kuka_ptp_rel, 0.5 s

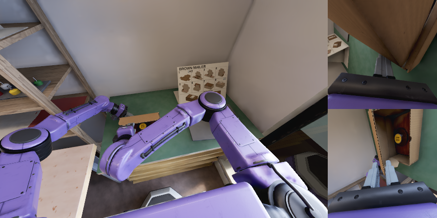R joints 90 3 89 121 -82 -148 77, 405 75 246, 82 -2 -57, -57 0 -82, 20. L joints 88 27 63 57 -4 -72 24, 603 98 67, -11 -71 -70, -8 71 -70, 0. Torso joints 831. Base. Head -11 49. Camera 125 -15 665, 65 -13 -75, -20 -98 0

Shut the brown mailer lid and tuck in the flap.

R: PTP_REL {A1 -0.39, A2 2.33, A3 11.06, A4 -13.76, A5 7.86, A6 10.70, A7 -22.16}
R: GRIP(40.5)
L: PTP_REL {A1 -0.06, A2 0.02, A3 -0.18, A4 0.01, A5 0.16, A6 0.14, A7 -0.29}
L: GRIP(0.4)
SET_torso({t1 1.5})
